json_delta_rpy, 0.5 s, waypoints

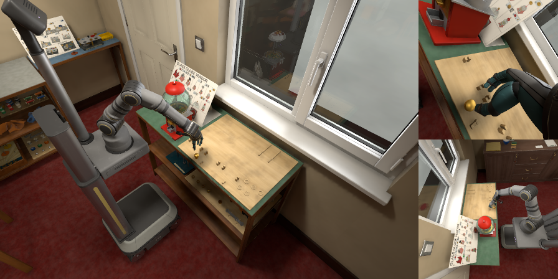R 382 -264 895, -19 -6 -98, 92 33 -20, 39, tips 12 14 105, 20 65 105, 5 65 105. Base. Camera -182 -959 1920, 47 49 -74, 73 -69 0

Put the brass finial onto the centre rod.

{"arm": {"position": {"x": -13.8, "y": -11.3, "z": -57.9}, "rotation": {"roll": -0.5, "pitch": 0.4, "yaw": -0.1}, "thumb": {"thumb_x": 0.1, "thumb_y": -0.3, "thumb_z": 0.0}, "index": {"index_x": 0.0, "index_y": 0.2, "index_z": 0.0}, "middle": {"middle_x": 0.8, "middle_y": 0.4, "middle_z": -0.1}}, "base": {"forward": -0.1, "left": 0.1, "turn_left": 0.0}}
